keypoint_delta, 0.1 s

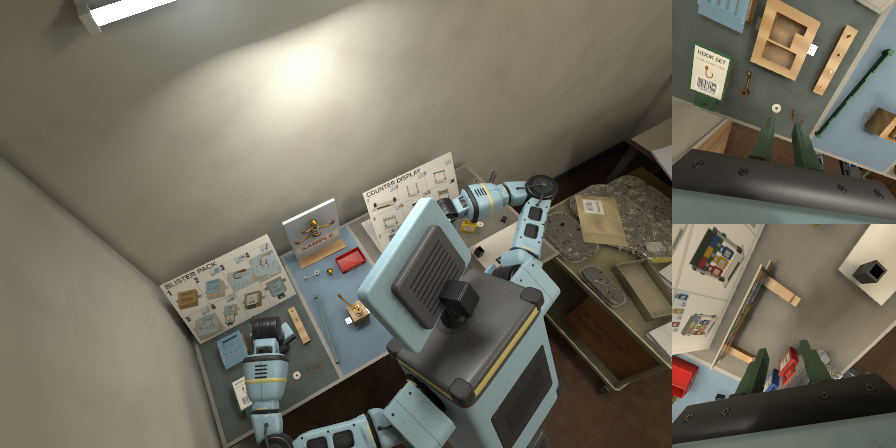R 262 1249 735, -1 100 0, 96 1 -28, 44. L -304 1203 334, -1 100 0, 80 1 60, 24. Base. Camera 1394, -9 82 56, 99 11 0

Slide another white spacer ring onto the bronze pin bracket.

R553503538505500509500500495 L500500500 B500500500
